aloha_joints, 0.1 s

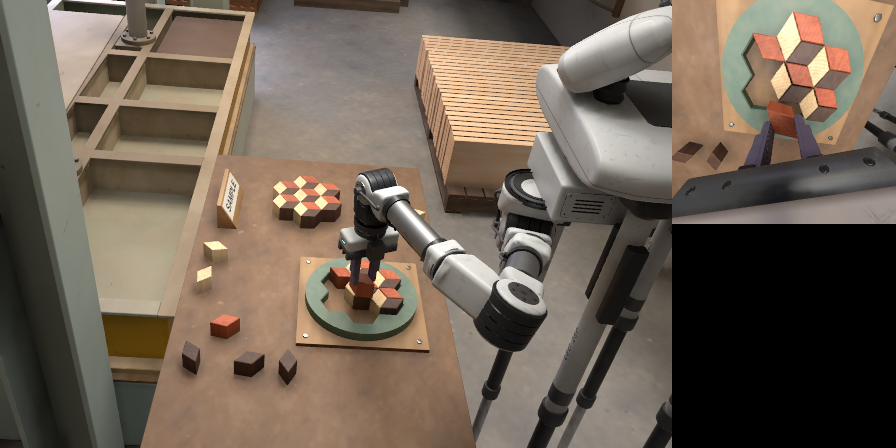R joints -76 101 76 136 73 92 5, 557 34 119, 0 1 -100, -92 -39 0, 30. Torso joints 615. Base. Camera 683 1073 1020, -4 -80 -59, -100 -1 9
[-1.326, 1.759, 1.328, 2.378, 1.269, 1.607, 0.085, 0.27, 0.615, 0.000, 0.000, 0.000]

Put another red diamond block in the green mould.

[-1.364, 1.752, 1.358, 2.421, 1.286, 1.578, -0.024, 0.00, 0.615, 0.000, 0.000, 0.000]
